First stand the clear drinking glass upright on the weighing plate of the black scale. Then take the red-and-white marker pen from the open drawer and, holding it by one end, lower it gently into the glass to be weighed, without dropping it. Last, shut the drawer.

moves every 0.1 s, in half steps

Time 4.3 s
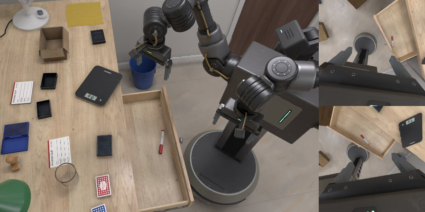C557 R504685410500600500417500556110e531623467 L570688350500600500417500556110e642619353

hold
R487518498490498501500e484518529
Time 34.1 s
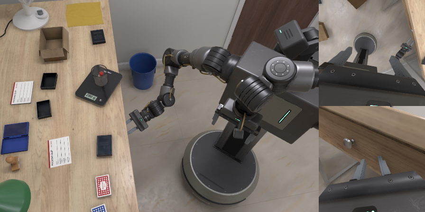C557 R467806406420518442442451565035e536767502 L569688350500600500417500556110e642619352

R561490511
R534496505
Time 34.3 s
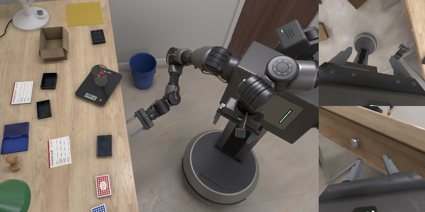C557 R475804407420518442442451565060e540767504 L570688351500600500417500556110e642619352

R513500502
hold
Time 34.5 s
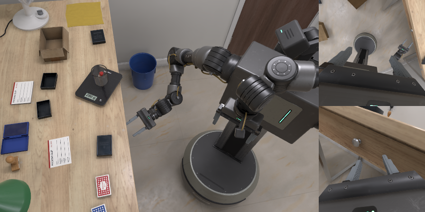C557 R477804408420518442442451565060e541767504 L569688350500600500417500556110e642619352

hold
R500498500
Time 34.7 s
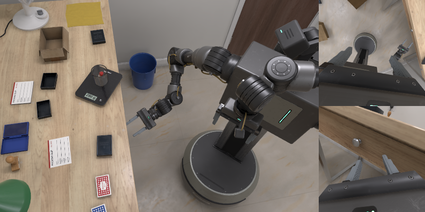C557 R478804408420518442442451565060e541767504 L569688350500600500417500556110e642619352

hold
hold
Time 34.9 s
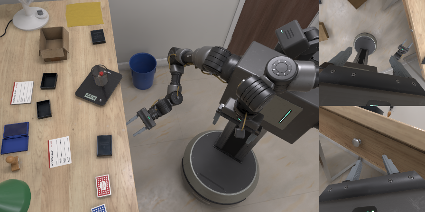C557 R478804408420518442442451565060e541767504 L570688350500600500417500556110e642619352

hold
hold
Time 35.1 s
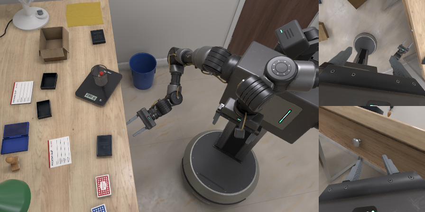C557 R477804408420518442442451565060e541767504 L569688350500600500417500556110e642619352

hold
hold
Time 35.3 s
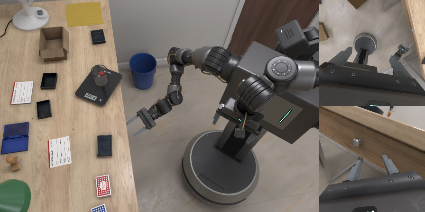C557 R478804408420518442442451565060e541767504 L570688350500600500417500556110e642619352

hold
hold
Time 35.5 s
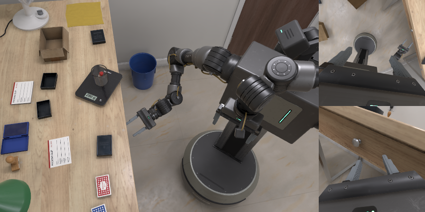C557 R478804408420518442442451565060e541767504 L569688350500600500417500556110e642619352

hold
hold
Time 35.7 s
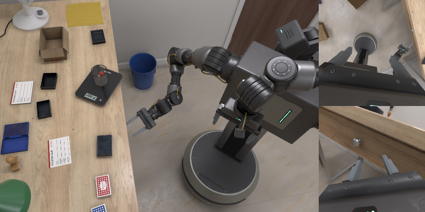C557 R478804408420518442442451565060e541767504 L569688350500600500417500556110e642619352

done
